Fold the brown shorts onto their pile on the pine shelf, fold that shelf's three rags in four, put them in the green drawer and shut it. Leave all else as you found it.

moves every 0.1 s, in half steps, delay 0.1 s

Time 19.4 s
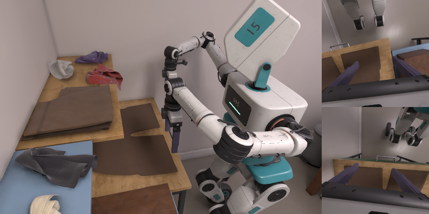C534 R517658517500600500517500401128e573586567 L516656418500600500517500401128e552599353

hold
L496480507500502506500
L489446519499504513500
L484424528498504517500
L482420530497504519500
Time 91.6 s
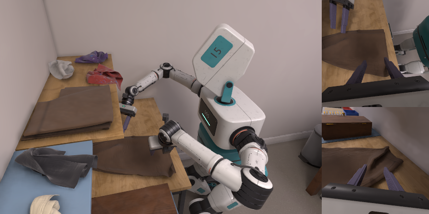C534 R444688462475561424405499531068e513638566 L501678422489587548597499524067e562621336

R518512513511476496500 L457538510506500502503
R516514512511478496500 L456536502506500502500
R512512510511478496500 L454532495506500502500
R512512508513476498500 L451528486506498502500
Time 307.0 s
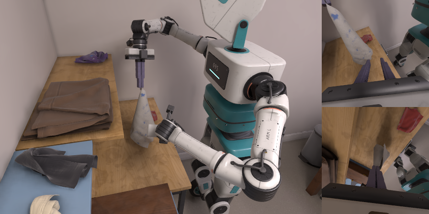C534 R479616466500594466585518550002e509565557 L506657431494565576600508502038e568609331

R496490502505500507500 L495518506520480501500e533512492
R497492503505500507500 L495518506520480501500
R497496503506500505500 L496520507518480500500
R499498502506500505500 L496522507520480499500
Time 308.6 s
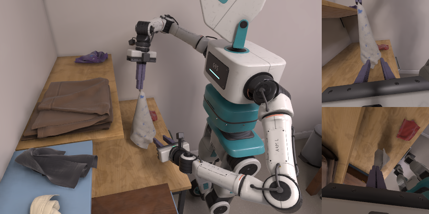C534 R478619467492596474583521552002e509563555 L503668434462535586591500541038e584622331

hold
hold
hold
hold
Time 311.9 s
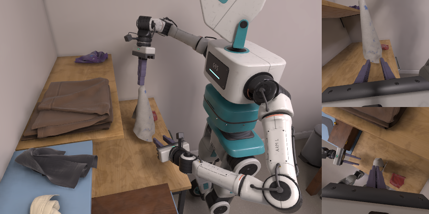C534 R480614467492596475440516578002e507567554 L503668434462535586591500541038e584622331

R503500500502464510500
R502500501504464511500
R502500501505464510500
R503500500503464508500
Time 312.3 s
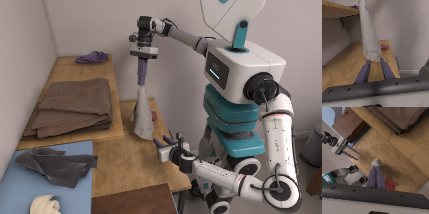C534 R480614467491596475420508559002e507568554 L503668434462535586591500541038e584622331

R501500498503466508500
R502500501502466510500
R502500501502466510500e503496503
R502500501503468508500
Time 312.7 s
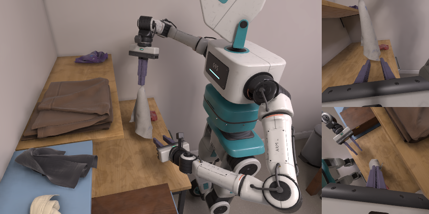C534 R481614467492596475407501536002e507569554 L503668434462535586591500541038e584622331

R500500500502468507500
R501502498502468507500
R502508501503468508500
R502512501503468508500
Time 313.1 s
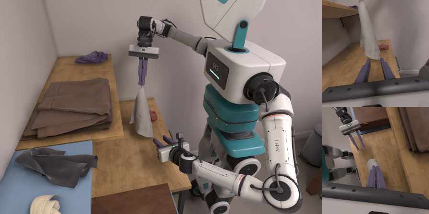C534 R481614467492596475401495512002e506569554 L503668434462535586591500541038e584622331

R500514500502470510500
R500514500501472508500
R503514500502472507500
R503514500503474505500
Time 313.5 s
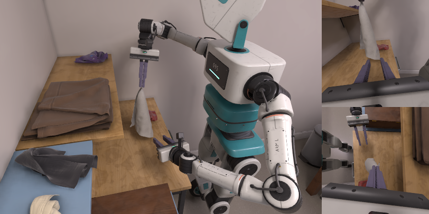C534 R481617468492596474401488489002e506572555 L503668434462535586591500541038e584622331

R500508500502484504500
hold
R500500500
hold
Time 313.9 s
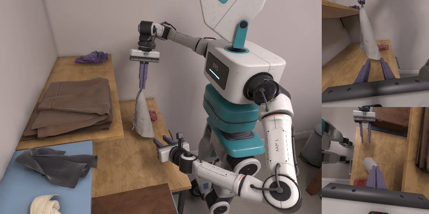C534 R481619468492596474403486479002e506573555 L503668434462535586591500541038e584622331

hold
hold
hold
hold
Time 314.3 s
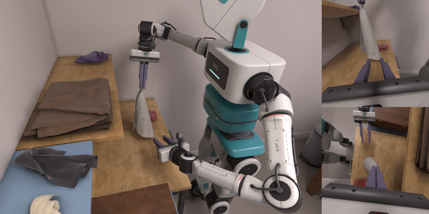C534 R481619468492596474403486479002e506573555 L503668434462535586591500541038e584622331

hold
hold
hold
hold
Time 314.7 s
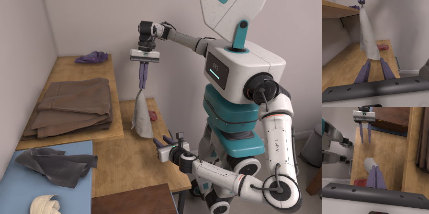C534 R481619468492596474403486479002e506573555 L503668434462535586591500541038e584622331

hold
R500492500502494501500 L494500500
R500482503502488504500 L492500501
R500478503500484506500 L490500502
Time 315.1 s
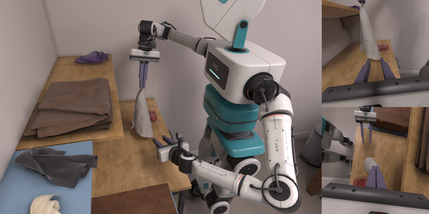C534 R481617468492596475404485475002e506572555 L502668434462535586591500541038e583622332

R500480503500480506500 L490498502
R500488503503476505500 L489498501
R502496501503474505500 L489500501497500500500
R502500501502474507500 L487500502
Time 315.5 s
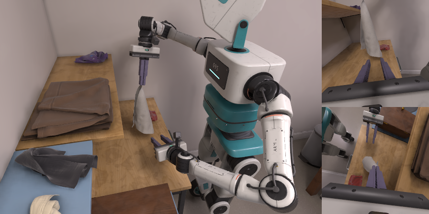C534 R481614468492596475411482458002e506571554 L500668435462535585591500541038e581622332

R500500503502472507500 L487498502
R500500503503470508500 L490498502
R500500503503470508500 L489498501498500499500
R502500504503468508500 L489500501
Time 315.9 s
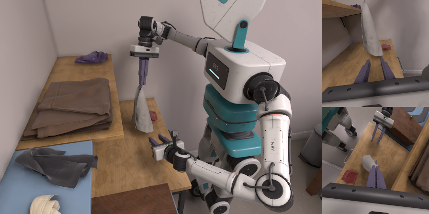C534 R481614469492596475424477439002e506572555 L497668435462536585591500541038e579622333

R502498504502468507500 L490500502
R500498503502470507500e503498505 L490498502
R500500503503472508500 L487498502
R500504503503474508500 L487498502498500499500
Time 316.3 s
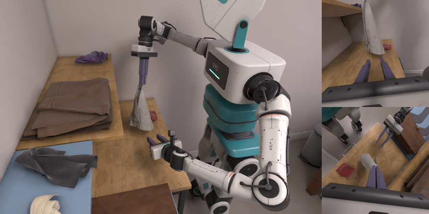C534 R482614470492596475441475423002e507572555 L494667436462536585591500541038e577623333

R502508501502474507500 L490498502
R500510503500476506500 L490500502
R500514503500480506500 L490500502
R500516503502482504500 L489500501
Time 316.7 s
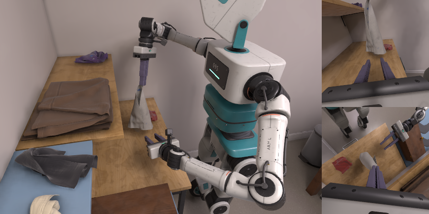C534 R482616470492596474457473414002e507574556 L492667436462537585591500541038e575623334

R502514501502486504500 L489500501
R500508500500492503500
hold
R500500500
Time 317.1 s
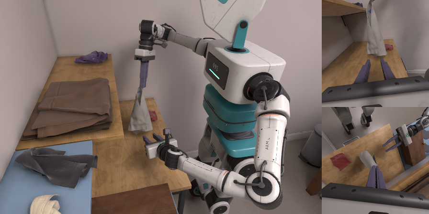C534 R482618470492596474464473411002e507576557 L491667436463537585591500541038e574623335

hold
hold
hold
hold
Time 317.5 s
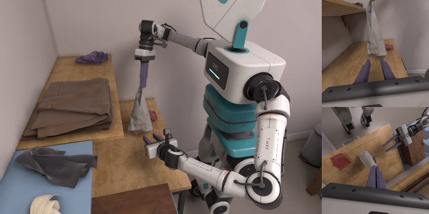C534 R482618470492596474464473411002e507576557 L491667436462537585591500541038e574623335

hold
hold
hold
hold
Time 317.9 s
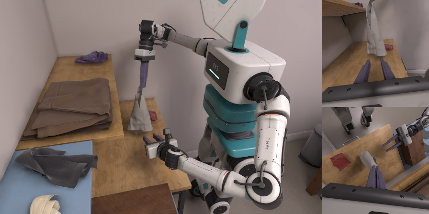C534 R482618470492596474464473411002e507576557 L491667436462537585591500541038e574623335

hold
L502500510498492499500
L504500520498484499497
L503500521500484500500
L503498521500488500500e466458494
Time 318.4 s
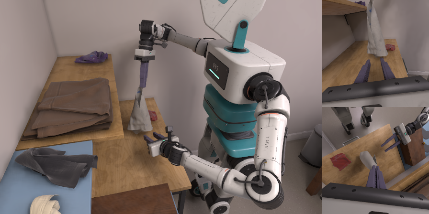C534 R482618470492596474464473411002e507576557 L491667439456538581588500547038e573621334

L501498520500490500500
L502496523503490500500
L501500517500490500500e419410514
L496504507497490500500e432428520
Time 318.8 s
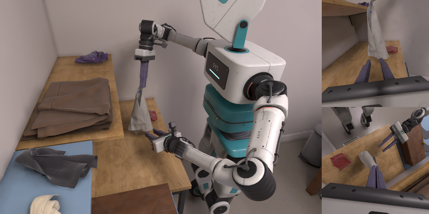C534 R482618470492596474464473411002e507576557 L492666444449537578583499555035e557604335

L495504509498488499495e455464522
L496504520498486499500e452478530
L493502526500484500500e450486536
L491502529500482500500e459504536
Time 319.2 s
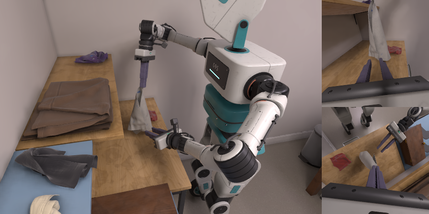C534 R482618470492596474464473411002e507575557 L490667448441537572577500564030e547598341

L487504531498484499496e467518535
L477512533
L471516530500498500500
L476514524
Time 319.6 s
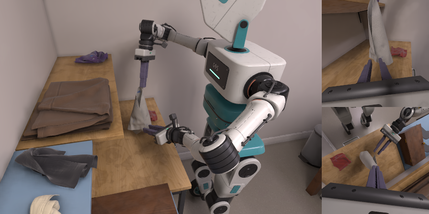C534 R482618470492596474464473411002e507575557 L485669455436538567572500569026e540602348

L484510518
L487508515
L487506512
L493504508
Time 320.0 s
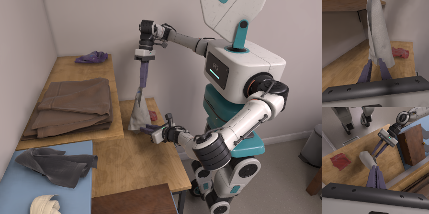C534 R482618470492596474464473411002e507575557 L482671458436538567572499569026e538604352

hold
L500500500
hold
L500500500500500500491
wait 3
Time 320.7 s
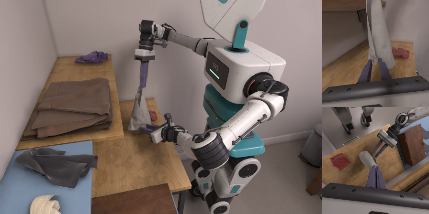C534 R482618470492596474464473411002e507575557 L482671459436538567572499569026e537604352

hold
hold
L500500500500500500492
hold
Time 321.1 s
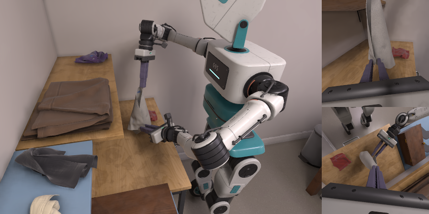C534 R482618470492596474464473411002e507575557 L482671459436538567572499569008e537604352

L500500500500500500495
hold
hold
hold
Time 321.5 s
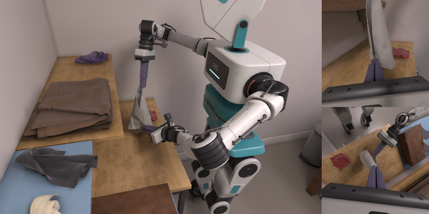C534 R482618470492596474464473411002e507575557 L482671459436538567572499569002e537604352

hold
hold
hold
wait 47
R503500500503488503500 L502500501497510500500
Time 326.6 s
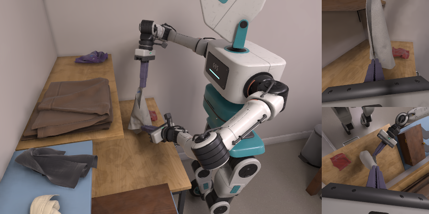C534 R482618470492596474464473411002e507575557 L482671459436538567572499569002e537604352

R504502501506478505500 L506500502496522499500
R504502501508474507500 L508498499497526497500
R506502502508472507500 L510500498497528497500
R506502502506474505500 L511500496497528497500
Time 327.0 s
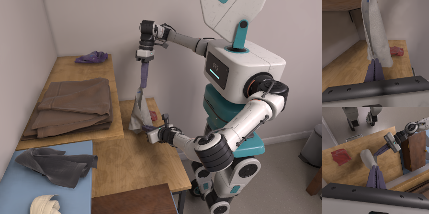C534 R483619471492597477483476404002e506575556 L484671459450540576584500555002e541604348

R504502501506474505500 L512498495497526497500
R506502500506474505500 L514498491496526499500
R507502501509474505500 L513500488494526498500
R506504502508474507500 L515498486494526498500
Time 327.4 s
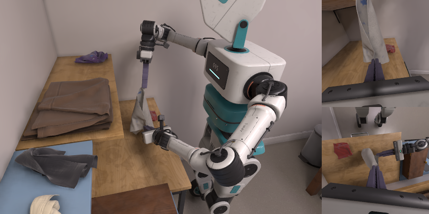C534 R484619471492598481503481402002e505575554 L486671457466544583593500537002e549613344

R504504501506474505500 L517496486496526499500
R506504502506474505500 L520494483493526499500
R506504502506474505500 L524492476487522499500
R507506501506472505500 L528488468483520498500
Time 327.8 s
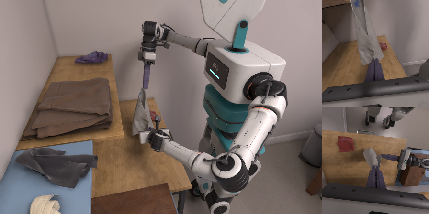C534 R485620471492598484523486404002e505575553 L490670452482550585598502519002e551613342

R507506501506472505500e500494497 L530484462482520500500
R504506501508474507500 L530480460482518500500
R504506501508474507500 L527480460479516500500
R504508501506474505500 L520478462477508502500
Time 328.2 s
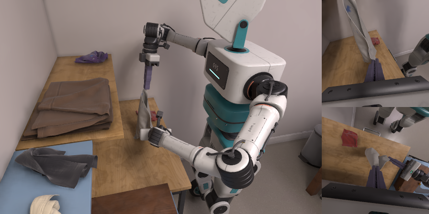C534 R487621471490599487543493410002e504575552 L497666444493562578600504506002e551603339

R503510503506474505500 L514476462476496500500
R504510501506474505500 L513474464476492500500
R504510501506474505500 L512472462475492502500
R503510500508474507500 L510470464475494502500
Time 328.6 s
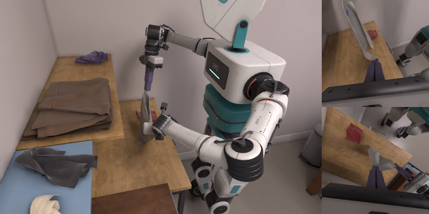C534 R488623472489599489561498420002e504576551 L500660435489575565599506509002e553591335

R502510501508474507500 L510466467473494500500
R503510500506474505500 L509466468473492500500
R503510500506474505500 L505466473475492502500
R500508500506474505500 L503466476475492502500
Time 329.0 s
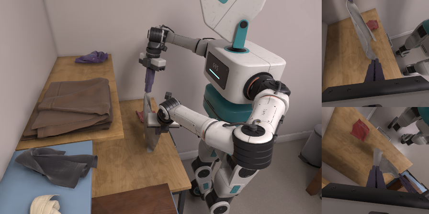C534 R488626472486599492575505434002e503576550 L501652428485586548599510514002e554580335

R500508500506474505500 L501464477475490502500
R502508501506474505500 L500462479475490502500
R500508500508474507500 L501462480476490500500
R500508500508474507500 L500462482477490502500
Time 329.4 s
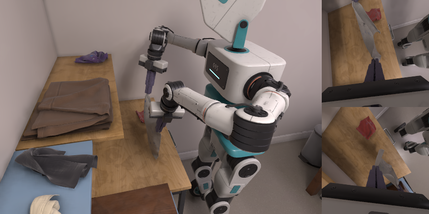C534 R488628472483598494586512451002e503577549 L502644423480594530597514519002e552570339

R500508500506472505500 L500460482476490503500
R500508500506472505500 L499458483475488502500
R500508500506476505500 L499460489477490502500e485450535
R500504500503486503500 L500476494486494501500
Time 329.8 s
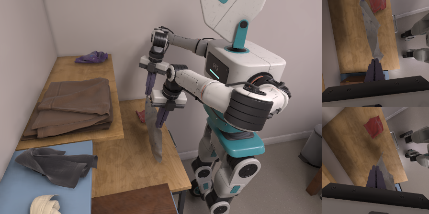C534 R488629472480598495594517470002e502578549 L501635420477597511595520524002e549559345

L500492497494498500500
hold
hold
hold
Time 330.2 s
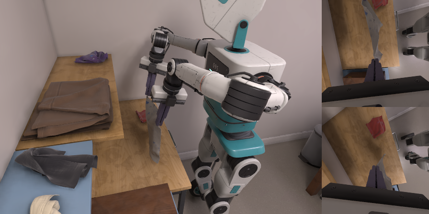C534 R488629472480598495594518472002e502578549 L501634419477597508595521524002e548558346

hold
hold
hold
hold
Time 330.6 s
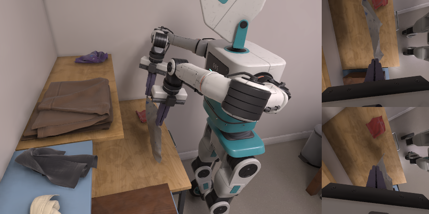C534 R488629472480598495594518472002e502578549 L501634419477597508595521524002e548558346

hold
hold
hold
hold
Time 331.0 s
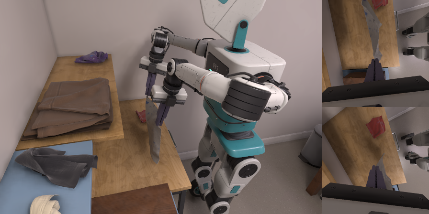C534 R488629472480598495594518472002e502578549 L501634419477597508595521524002e548558346

hold
hold
hold
hold
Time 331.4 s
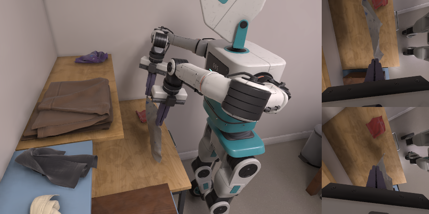C534 R488629472480598495594518472002e502578549 L501634419477597508595521524002e548558346

hold
hold
hold
hold
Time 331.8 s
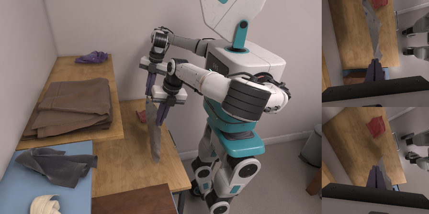C534 R488629472480598495594518472002e502578549 L501634419477597508595521524002e548558346

hold
hold
hold
hold
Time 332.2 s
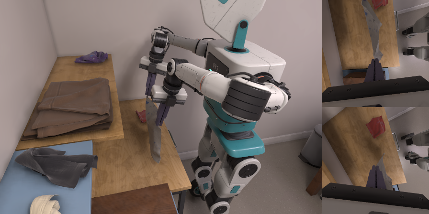C534 R488629472480598495594518472002e502578549 L501634419477597508595521524002e548558346

hold
hold
hold
hold
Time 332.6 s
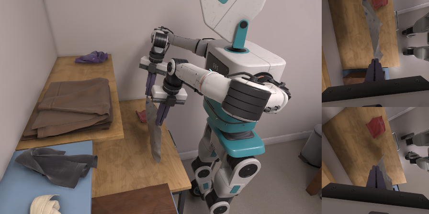C534 R488629472480598495594518472002e502578549 L501634419477597508595521524002e548558346

hold
hold
hold
R504522501 L507522495497500500500
R510542504e502514510 L514542493494498498500
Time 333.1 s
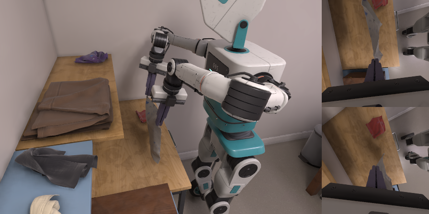C534 R488631472480598495594518472002e502579549 L502636419477597507595521524002e548558346

R509548502 L511550494494498498500
R503546500 L505546494493500499500
R494544498499500502500 L495544493
R484542497 L484542494499500502500
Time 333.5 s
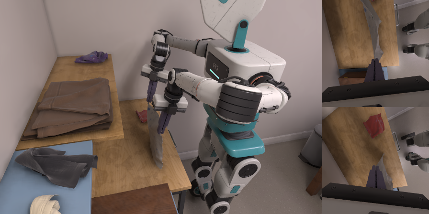C534 R489641472480598495594518472002e502583550 L503646418478598503595521523002e544562348

R476540495499502502500 L474540493
R468538491500502503500 L468538494500498503500
R465538491 L468538491
R467538492497502503500 L470538492500500503500e488516508
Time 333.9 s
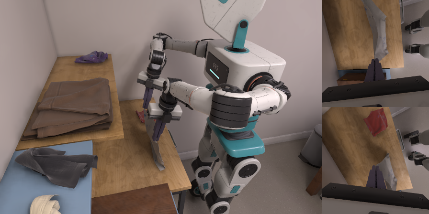C534 R483650470479598495594519471002e502587549 L497655416477597503595522524002e541567349

R470536492 L467536492
R470534492497502503500 L467536492499500504500
R468534491499502504500 L468536491
R467534492 L468534491
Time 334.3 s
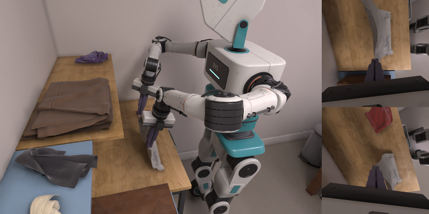C534 R476658469477597494593520469002e501591547 L490663414475597502594524524002e539571350

R467534492499502502500 L468534491500500503500
R468536494497504503500 L467536492499500504500
R470536492 L470536492499500504500
R468536491499500504500 L470536492499500504500
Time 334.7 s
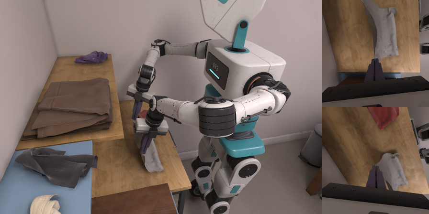C534 R468666467475597493592521467002e501595545 L482671413473596502594526524002e536576352

R470536492499500504500 L470536492499500504500
R470536492499502504500 L468536494
R471536491 L470536492500500503500
R474534493497502503500 L473534492499500504500
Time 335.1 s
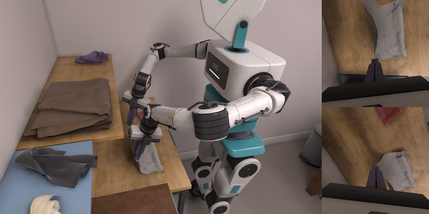C534 R462674465473596493591523466002e500599541 L476680411471596501593528524002e534582354

R483520496 L483522496
R496508499
R500500500502500501500
hold
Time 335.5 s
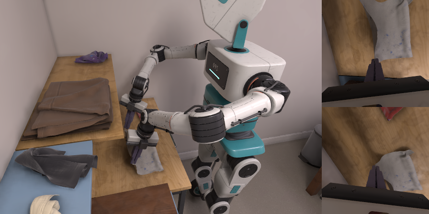C534 R460677465472596493591524465002e500601541 L474682410470595501593529523002e533584355

hold
R502496501 L503496500
R515478505 L516478503501500498500e507480492
R529458506500498497500 L527458508e509464492
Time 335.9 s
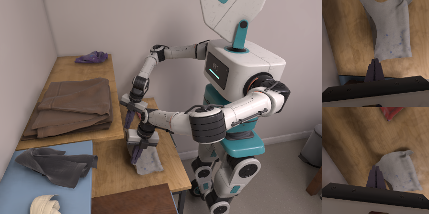C534 R461675465471596493590524465002e500600542 L475680411470595501593529523002e533582355

R536450507501498496500 L535450509500500497500e513464488
R536450510502498494500 L536450507501500496500
R536450510 L535450509501500496500
R537452509503498497500 L536452510501500496500
